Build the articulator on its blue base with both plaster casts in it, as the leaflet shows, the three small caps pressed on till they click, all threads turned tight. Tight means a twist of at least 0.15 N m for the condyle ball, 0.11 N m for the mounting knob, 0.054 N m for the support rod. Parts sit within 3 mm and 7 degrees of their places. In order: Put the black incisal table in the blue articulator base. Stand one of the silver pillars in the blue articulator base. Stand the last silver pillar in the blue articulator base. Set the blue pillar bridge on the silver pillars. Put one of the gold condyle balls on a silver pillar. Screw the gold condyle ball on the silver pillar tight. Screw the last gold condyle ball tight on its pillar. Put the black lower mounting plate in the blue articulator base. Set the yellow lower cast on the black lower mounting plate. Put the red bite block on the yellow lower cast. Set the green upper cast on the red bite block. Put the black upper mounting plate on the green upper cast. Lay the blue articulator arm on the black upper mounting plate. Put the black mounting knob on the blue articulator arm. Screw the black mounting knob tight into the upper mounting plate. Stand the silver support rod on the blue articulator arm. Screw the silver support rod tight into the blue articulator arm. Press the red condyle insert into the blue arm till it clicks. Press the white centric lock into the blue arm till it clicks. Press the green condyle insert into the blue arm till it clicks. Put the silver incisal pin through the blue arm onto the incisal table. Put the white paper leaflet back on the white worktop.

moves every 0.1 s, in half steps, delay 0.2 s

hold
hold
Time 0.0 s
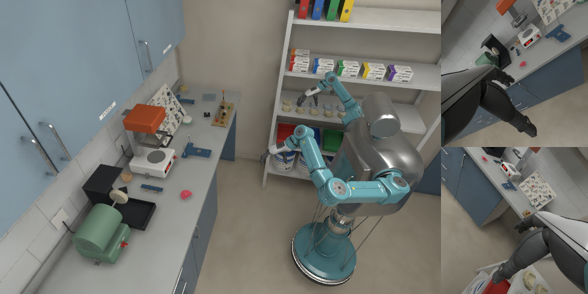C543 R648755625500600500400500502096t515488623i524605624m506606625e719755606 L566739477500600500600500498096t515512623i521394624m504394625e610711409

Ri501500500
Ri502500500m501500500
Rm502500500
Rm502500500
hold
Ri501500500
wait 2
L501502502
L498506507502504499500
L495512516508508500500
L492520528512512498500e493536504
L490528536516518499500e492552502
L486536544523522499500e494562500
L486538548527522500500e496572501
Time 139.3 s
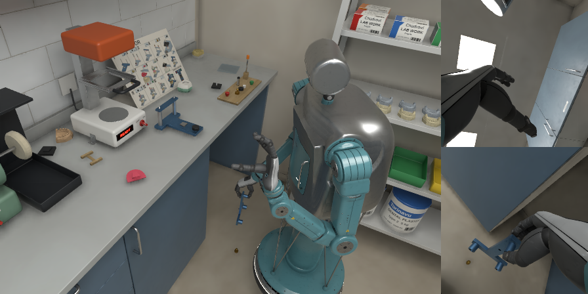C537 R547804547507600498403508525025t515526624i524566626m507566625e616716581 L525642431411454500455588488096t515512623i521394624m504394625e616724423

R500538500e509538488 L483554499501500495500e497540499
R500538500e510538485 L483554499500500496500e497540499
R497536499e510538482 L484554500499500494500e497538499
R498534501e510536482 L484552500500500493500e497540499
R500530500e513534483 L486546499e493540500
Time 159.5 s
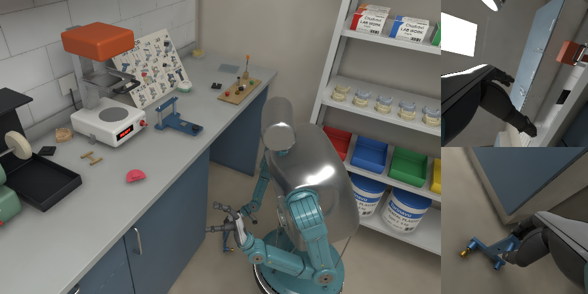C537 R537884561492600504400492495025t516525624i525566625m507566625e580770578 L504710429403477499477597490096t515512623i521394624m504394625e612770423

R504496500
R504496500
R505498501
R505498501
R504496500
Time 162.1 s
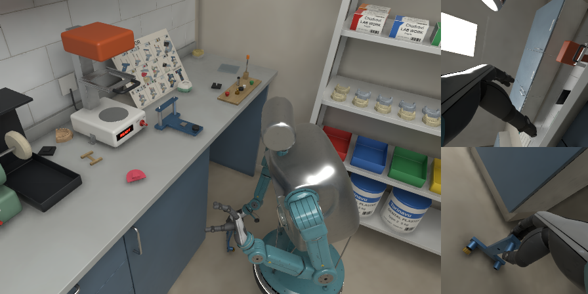C537 R540883562498600502400498495025t516525624i525566625m507565625e582768582 L504710429403477499477597490096t515512623i521394624m504394625e612770423

R491500501500500488500
R489500502498500489500
R491500501499500491500
R493498500
hold
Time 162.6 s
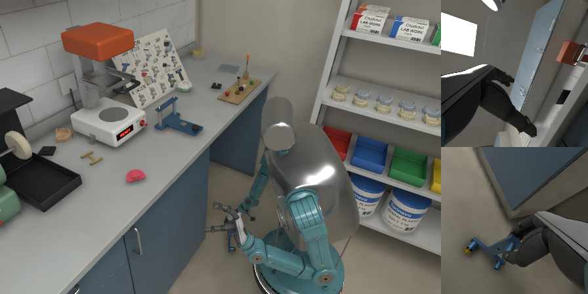C537 R538883562508600503400508495025t516525624i525566625m507565625e580768583 L504710429403477499477597490096t515512623i521394624m504394625e612770423

hold
hold
R497500499500500496500
R494502501499500491500
R491502501499500491500
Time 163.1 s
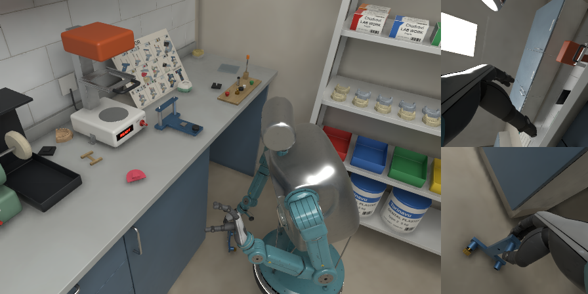C537 R538883562510600503401510495025t516525624i525566625m507565625e579767583 L504710429403477499477597490096t515512623i521394624m504394625e612770423

R494500501499500491500
R494500501500500493500
R491500501500500493500
R490502499499500491500
R490500499500500488500
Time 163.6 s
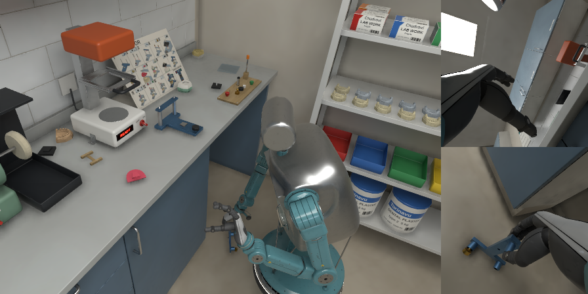C537 R536883562517598503402517495025t516525624i525566625m507565625e574767585 L504710429403477499477597490096t515512623i521394624m504394625e612770423

R493500500500500488500
R494500501500500488500
R494500501500500488500
R496500500499500491500
R496500500499500491500
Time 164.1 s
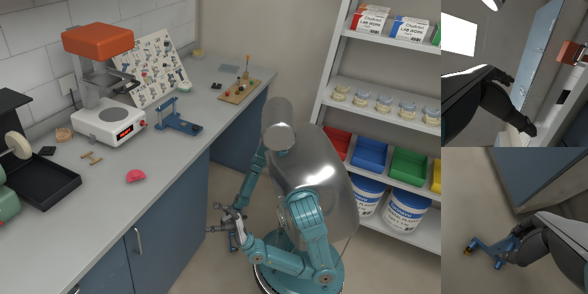C537 R534884562527596503404527495025t516525624i525566625m507565625e566766586 L504710429403477499477597490096t515512623i521394624m504394625e612770423

R496500500499500491500
R497500499500500493500
R497502499500500493500
R500502500501500490500
R500500500500500488500
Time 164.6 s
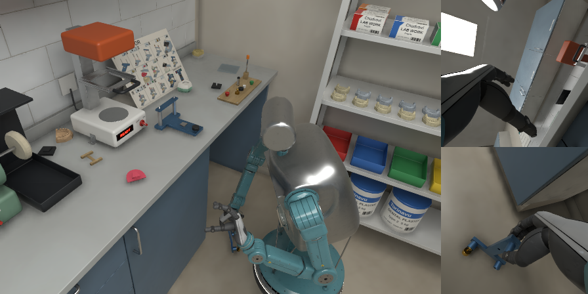C537 R534884562534594503406534495025t516525624i525566625m507565625e561765586 L504710429403477499477597490096t515512623i521394624m504394625e612770423

R500500500499500487500
R500502500499500487500
R502502499500500488500
R502502499500500488500
R502502499500500488500
